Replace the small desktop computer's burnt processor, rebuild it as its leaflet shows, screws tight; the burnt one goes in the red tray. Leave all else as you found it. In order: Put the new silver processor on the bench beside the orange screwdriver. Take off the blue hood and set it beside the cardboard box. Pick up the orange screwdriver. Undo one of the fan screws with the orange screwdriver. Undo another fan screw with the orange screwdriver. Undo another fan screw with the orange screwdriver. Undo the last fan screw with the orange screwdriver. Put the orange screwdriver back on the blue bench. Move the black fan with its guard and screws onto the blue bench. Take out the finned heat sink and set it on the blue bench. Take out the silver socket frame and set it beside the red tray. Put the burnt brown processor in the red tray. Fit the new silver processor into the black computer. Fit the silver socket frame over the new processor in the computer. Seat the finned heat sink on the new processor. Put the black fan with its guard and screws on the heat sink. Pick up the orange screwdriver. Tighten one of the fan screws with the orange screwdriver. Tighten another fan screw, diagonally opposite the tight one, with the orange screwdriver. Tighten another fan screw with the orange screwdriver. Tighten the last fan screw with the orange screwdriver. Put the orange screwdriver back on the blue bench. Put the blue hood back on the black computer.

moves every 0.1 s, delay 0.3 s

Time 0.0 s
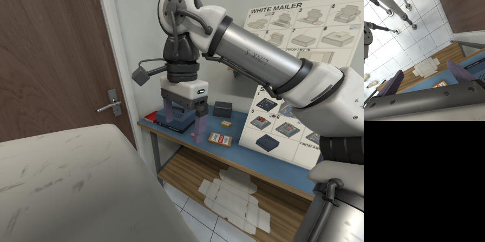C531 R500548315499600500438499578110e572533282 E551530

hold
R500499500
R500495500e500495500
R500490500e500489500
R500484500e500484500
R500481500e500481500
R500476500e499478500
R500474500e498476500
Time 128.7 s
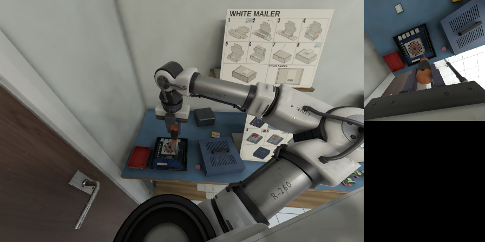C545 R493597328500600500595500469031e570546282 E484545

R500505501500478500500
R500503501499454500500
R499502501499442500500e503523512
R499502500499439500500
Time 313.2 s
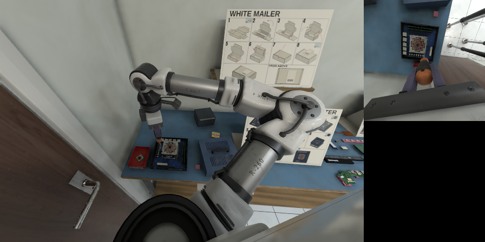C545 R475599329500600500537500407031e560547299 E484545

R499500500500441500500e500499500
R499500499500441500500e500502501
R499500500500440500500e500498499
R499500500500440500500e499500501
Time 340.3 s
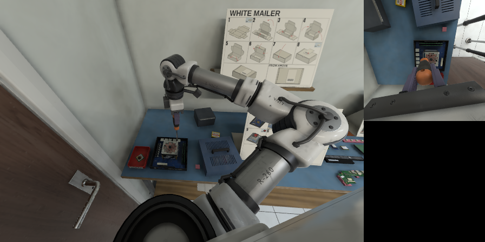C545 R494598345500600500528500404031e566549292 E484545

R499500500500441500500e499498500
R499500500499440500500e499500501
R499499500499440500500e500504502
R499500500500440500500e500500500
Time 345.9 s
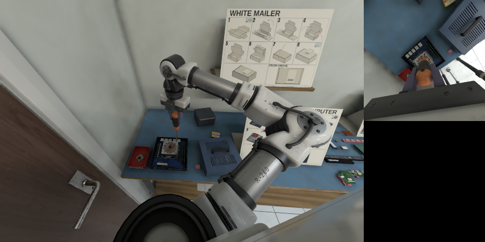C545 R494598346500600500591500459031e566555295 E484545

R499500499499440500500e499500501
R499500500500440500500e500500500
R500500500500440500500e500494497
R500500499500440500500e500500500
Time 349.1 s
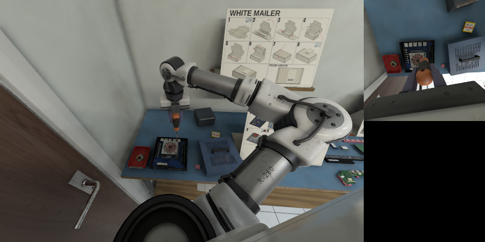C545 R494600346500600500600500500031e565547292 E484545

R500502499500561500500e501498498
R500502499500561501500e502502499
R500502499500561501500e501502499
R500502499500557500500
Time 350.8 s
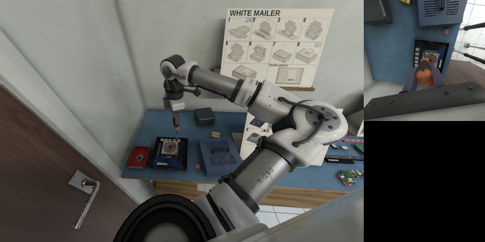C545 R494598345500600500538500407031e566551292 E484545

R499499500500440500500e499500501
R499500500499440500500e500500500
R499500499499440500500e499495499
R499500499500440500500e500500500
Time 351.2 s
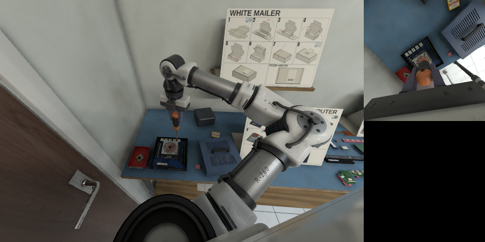C545 R494599346500600500595500469031e566556295 E484545

R499499500500440500500e501503501
R500500499499440500500e500500500
R499500499499440500500e500500500
R500500499500440500500e500498499
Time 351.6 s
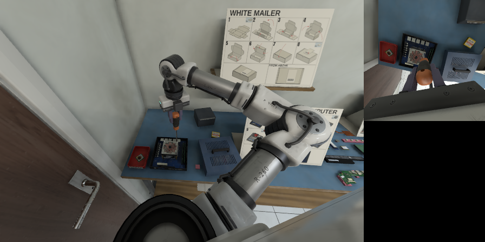C545 R493599346500600500585500552031e566555295 E484545

R500500499500440500500
R500500499499440500500e500500500
R500500499499440500500e500499499
R501499499499440500500e500494497
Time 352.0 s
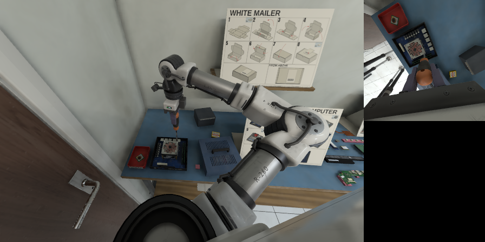C545 R493599345500600500515500599031e566556295 E484545

R501499499500440500500e501501499
R501500499500440500500e500497498
R501501500499444500500e501502500
R501504500499464500500
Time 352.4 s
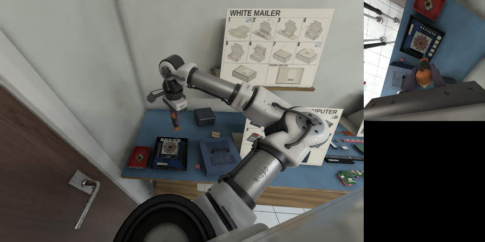C545 R493598345500600500435500576031e566556295 E484545

R500507500
hold
hold
R500502500500500500500
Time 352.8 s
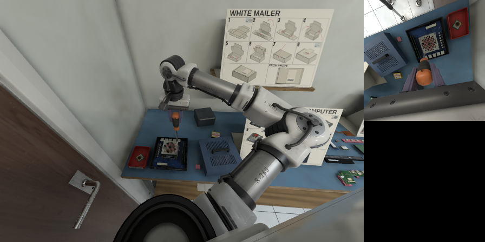C545 R494599345500600500401500513031e566557295 E484545

hold
R500502500500504500500
R500502500500524500500
R499502501500547500500
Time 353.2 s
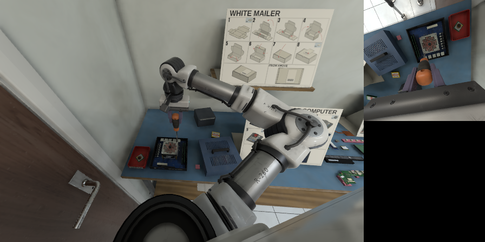C545 R493600345500600500401500510031e566558295 E484545

R499502501500559500500
R499502501500561500500e496475491
R499502501500561500500e497482493
R499502501500561500500e498492498
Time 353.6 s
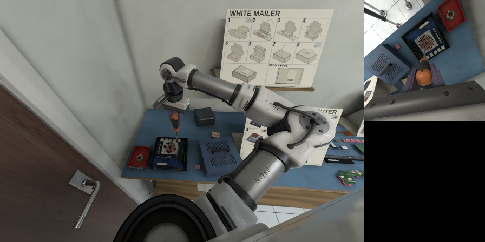C545 R493600345500600500414500551031e566555294 E484545

R500502501500561500500e500503502
R500502501500561500500e500501501
R500502501500561500500e500503502
R500502500500561500500e500499500
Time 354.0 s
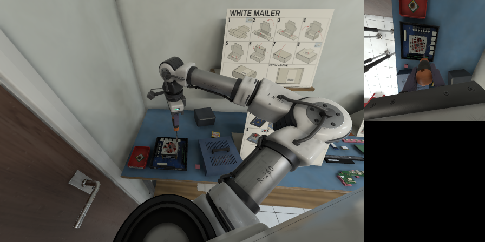C545 R493600345500600500483500599031e565547292 E484545

R501502500500561500500e500502501
R501502500500561500500e500499499
R501502500500561500500e500502501
R501502500500561500500e500498499
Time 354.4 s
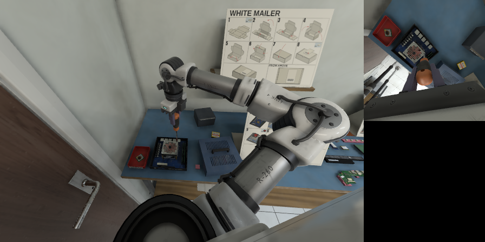C545 R493600346500600500564500577031e565548292 E484545

R501502500500561500500e501502500
R501502500500561500500e500499499
R500502500500561500500e501502500
R500502499500561500500e501499499
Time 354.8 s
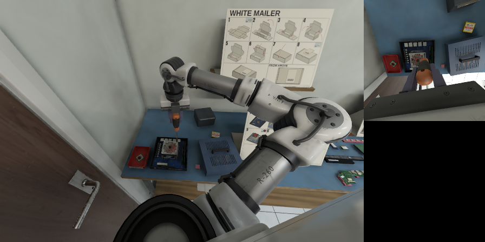C545 R494600346500600500600500501031e565547292 E484545

R500502499500561500500e502502500
R500502499500561501500e501498498
R500502499500561501500e499492495
R500502499500557500500e500498498
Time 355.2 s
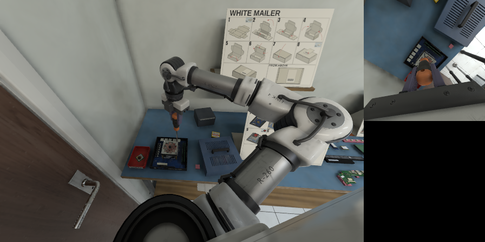C545 R494600346500600500566500425031e565547291 E484545

R500502499500537500500
R500502500500516500500
hold
hold
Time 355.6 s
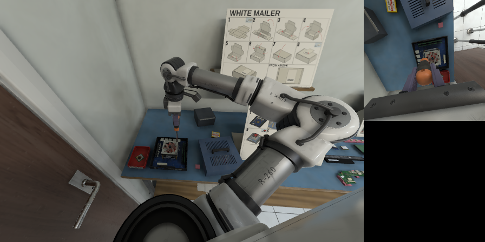C545 R494600345500600500491500400031e565545290 E484545

R500498500
R500495500500496500500
R500495501500476500500e502511505
R500497501500454500500e503522510
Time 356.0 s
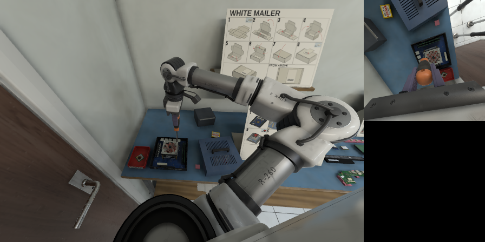C545 R494600345500600500484500401031e565545290 E484545

R499499502499443500500
R499500502499441500500
R499500501500440500500e501514506
R499500500500440500500e501505502
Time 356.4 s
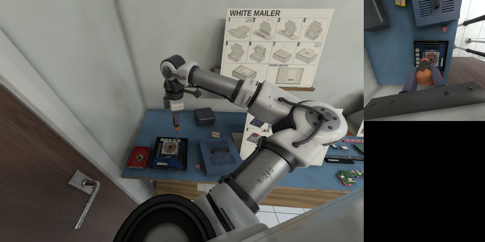C545 R494599345500600500528500404031e566550292 E484545

R499500500500440500500e500504502
R499500500499440500500e500499500
R499500500499440500500e499500501
R499499500500440500500e499496499
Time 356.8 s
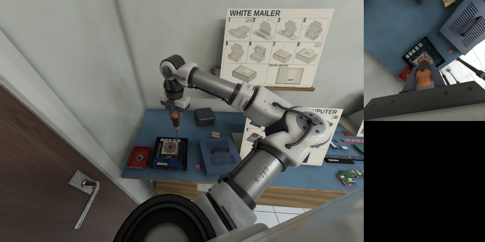C545 R494599346500600500591500459031e566556295 E484545

R499500500500440500500
R499500499500440500500e499498500
R499500499499440500500e500499500
R499499499499440500500e500495498
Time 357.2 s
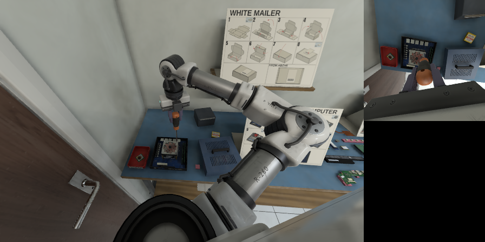C545 R493598346500600500590500543031e566556295 E484545

R499500499499440500500e500502501
R500500499500440500500e501500499
R500500499500440500500e502502499
R501500498499440500500e501498498
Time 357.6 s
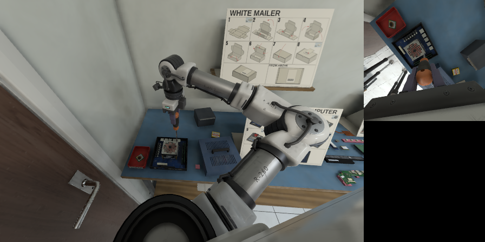C545 R493598346500600500526500597031e566555295 E484545

R501500498499440500500e500500499
R501500499499440500500e501503500
R501499500500440500500e501500499
R501500500500444500500
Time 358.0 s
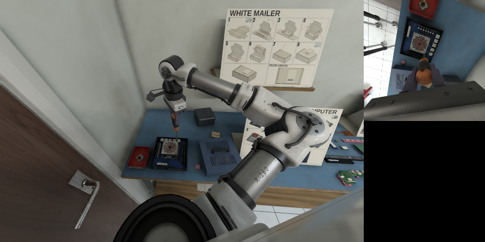C545 R493599345500600500443500582031e566556295 E484545

R501504499500464500500
R500507500
R500505500
hold
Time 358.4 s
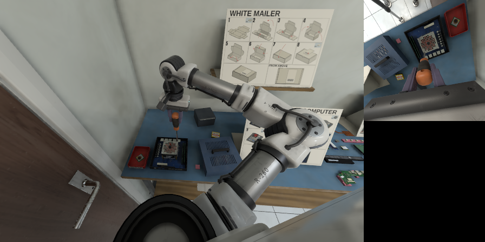C545 R493599345500600500401500515031e566557295 E484545

R500502500
R500502500499500500500
R500502500499504500500
R499502500500524500500
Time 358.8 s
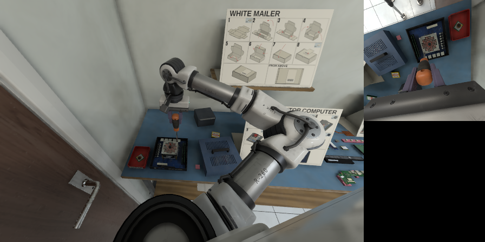C545 R493600345500600501401500511031e567559296 E484545

R499502500500546500500e498482494
R499502501500558500500
R499502501500561500500
R499502501500561500500
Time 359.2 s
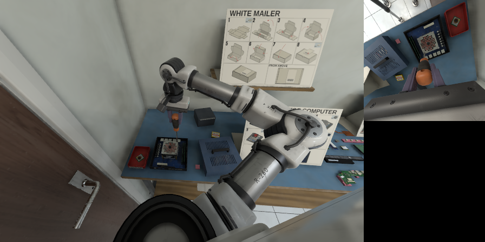C545 R493600345500600500405500532031e566558295 E484545

R499502501500561500500e498490497
R500502501500561500500
R500502501500561500500e500501501
R500502501500561501500e501503501
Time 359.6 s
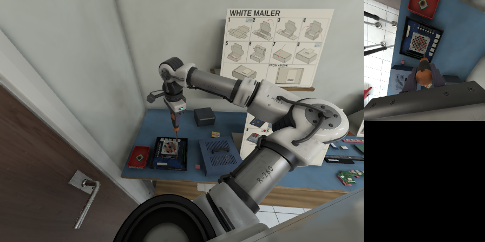C545 R493600345500600500462500593031e565548292 E484545

R500502501500559500500e502507503
R500502501500546501500
R500500500500489500500e500498499
hold
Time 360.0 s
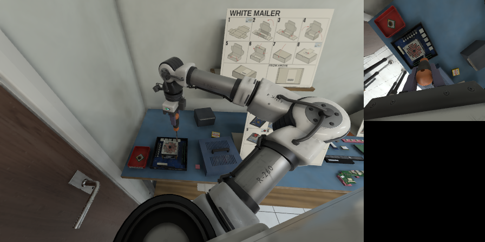C545 R493600346500600500545500589031e565547292 E484545

hold
hold
hold
R500500500500501500500
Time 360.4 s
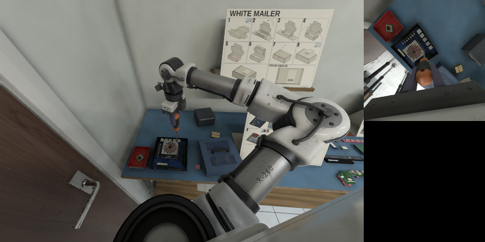C545 R493600346500600500546500589031e565548292 E484545

R500500500500502500500
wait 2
R500492500
R500486500500497500500
R500487497500479500500
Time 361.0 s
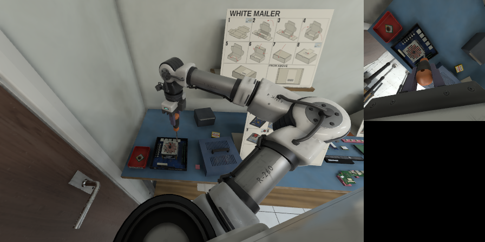C545 R493600346500600500547500588031e565547292 E484545

R500494493499459500500
R499498488499449500500
R499500483499447500500
R500500479500446499500e507510495
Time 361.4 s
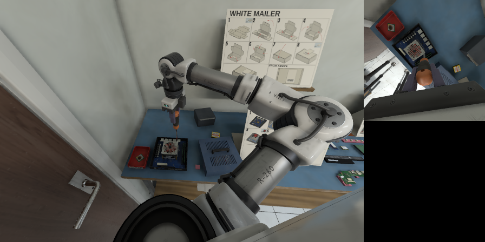C545 R493597345500600500537500593031e565547292 E484545

R500500477500446499500e507503491
R500500477499447500500e506497488
R500500478498447500500e506501490
R500500481499447500500e505501491
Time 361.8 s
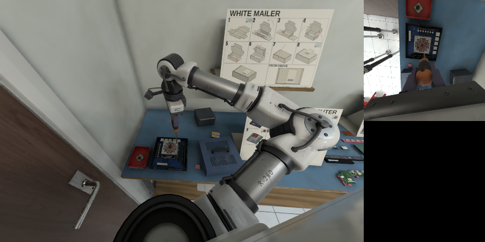C545 R493596339500600500463500593031e568554292 E484545

R500500484499446500500e505503494
R501501489499446499500e503498494
R501502495499447499500e502499497
R501503499499447500500e501499498
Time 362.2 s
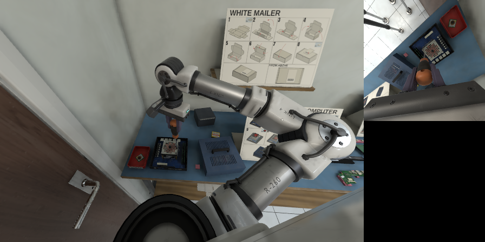C545 R493596330500600500409500541031e570554287 E484545

R501504500499450500500
R501503500500468500500e501510503
hold
R500499500500498500500
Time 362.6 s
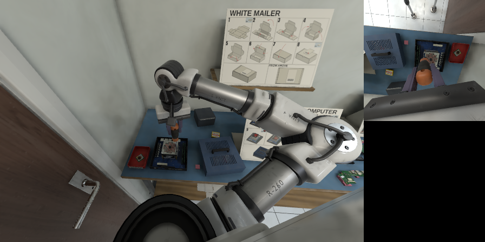C545 R493597327500600500406500465031e571554286 E484545

R500499500
hold
hold
R499500500
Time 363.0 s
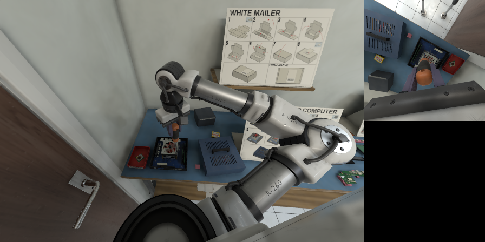C545 R493597327500600500420500440031e571557287 E484545

R498501500
R498503500
R499504500
R500504500
R500503500
